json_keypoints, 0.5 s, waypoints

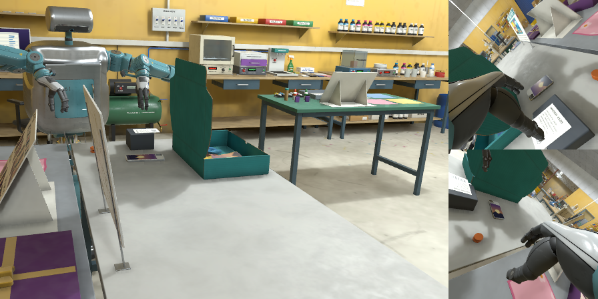R 457 -172 196, 10 3 -99, 93 34 10, 67, tips 15 7 125, 21 89 126, 4 88 125. L 507 187 192, 10 -3 -99, -96 28 -10, 94, tips 15 8 124, 21 -102 125, 4 -101 126. Base. Camera 2351 -700 568, -77 57 -27, 58 81 5
{"right": {"points": [445.7, -175.5, 315.8, 416.7, -186.6, 192.0, 497.7, -156.9, 200.8], "thumb": [15.0, 6.7, 124.5], "index": [21.2, 89.3, 125.7], "middle": [4.1, 87.5, 125.3]}, "left": {"points": [495.1, 189.9, 311.5, 452.5, 202.4, 186.3, 561.6, 170.7, 198.0], "thumb": [15.0, 7.7, 124.3], "index": [21.1, -102.3, 125.3], "middle": [4.0, -100.8, 125.6]}, "base": [0.0, 0.0, 0.000]}

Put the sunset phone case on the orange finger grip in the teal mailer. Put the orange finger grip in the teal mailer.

{"right": {"points": [489.3, -50.7, 238.8, 452.6, -64.2, 118.1, 530.1, -35.8, 119.6], "thumb": [15.0, 8.3, 124.4], "index": [21.2, 85.3, 125.5], "middle": [4.1, 86.1, 125.3]}, "left": {"points": [662.0, 118.5, 244.7, 609.8, 136.2, 123.4, 719.2, 98.9, 126.0], "thumb": [15.2, 8.3, 124.3], "index": [21.0, -101.9, 125.3], "middle": [4.1, -101.8, 125.4]}, "base": [-0.1, 0.2, 0.000]}
